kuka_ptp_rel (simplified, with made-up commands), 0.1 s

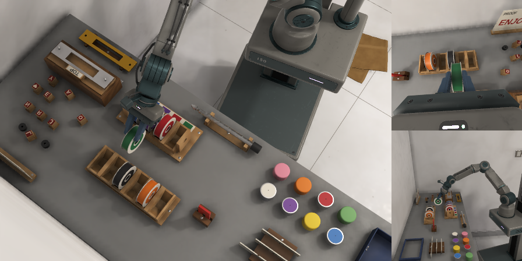R joints 71 47 64 92 -60 35 -155, 653 -306 182, 57 -13 -81, -22 -98 0, 25. Torso joints 467. Camera 1047 51 1437, -35 -14 -93, -40 92 1

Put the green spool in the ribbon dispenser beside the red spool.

PTP_REL {A1 0.52, A2 -2.86, A3 -0.08, A4 4.19, A5 -0.58, A6 -2.09, A7 3.41}
GRIP(0.0)
